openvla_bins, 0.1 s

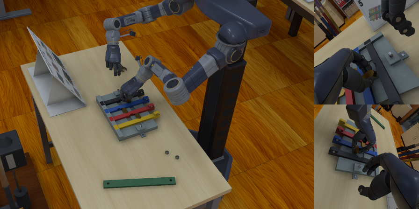R -209 -177 2099, -5 72 69, 10 69 -71, 35, tips 14 22 124, 24 71 125, 7 71 126, -10 40 66, -22 39 59. L -148 -34 2056, -9 67 74, 88 -29 37, 15, tips 16 -31 124, 24 -61 125, 7 -61 125, -10 -43 56, -22 -41 51. Base. Camera 2307, 5 -72 -69

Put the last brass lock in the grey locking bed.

128 128 128 128 128 128 92 128 128 128 128 128 128 128 128 128 128 128 128 128 128 128 127 128 130 124 130 126 1 128 128 128 128 128 128 128 128 128 128 128 128 128 128 128 128 128 128
